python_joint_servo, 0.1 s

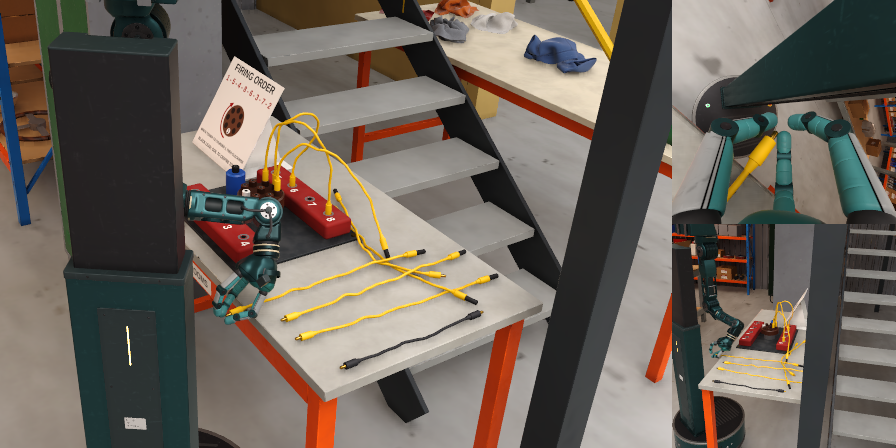R joints 84 -6 90 -40 -86 -159, -24 -171 868, -42 59 -69, 51 78 36, 15, tips 0 -18 151, 12 7 150, -13 8 151. Torso joints 827. Base. Camera -1489 -390 1952, 87 -1 -50, 2 -100 6
arm.servo_j([1.462, -0.111, 1.565, -0.705, -1.499, -2.781])
arm.gripper.move(0.015)
arm.move_thumb(0.000, -0.018, 0.151)
arm.move_index(0.012, 0.007, 0.150)
arm.move_middle(-0.013, 0.008, 0.151)
torso.move(0.827)
base.move(0.000, 0.000, 0.000)

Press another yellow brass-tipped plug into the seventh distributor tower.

arm.servo_j([1.469, -0.122, 1.586, -0.686, -1.468, -2.765])
arm.gripper.move(0.027)
arm.move_thumb(0.000, -0.022, 0.152)
arm.move_index(0.019, 0.011, 0.152)
arm.move_middle(-0.018, 0.011, 0.152)
